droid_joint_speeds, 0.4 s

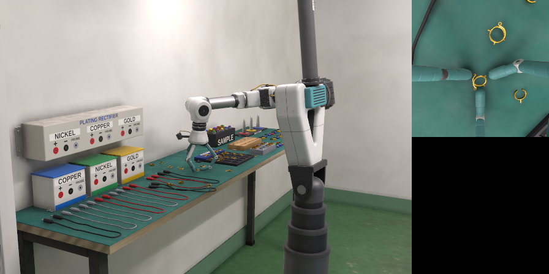R joints 87 38 -88 98 -103 86 -37, 552 -100 -20, 9 -2 -100, 12 -99 3, 29, tips 0 -21 167, 18 10 168, -18 10 167. Torso joints 264. Base. Camera -594 1526 542, 55 -81 -19, -83 -56 0

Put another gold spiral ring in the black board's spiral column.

[0.00, 0.00, 0.00, 0.00, 0.00, 0.00, 0.00, 0.91, 0.000, 0.017, 0.000, -0.019, -0.012, 0.000, 0.015, -0.007, 0.000, 0.000, 0.000, 0.000, 0.000]
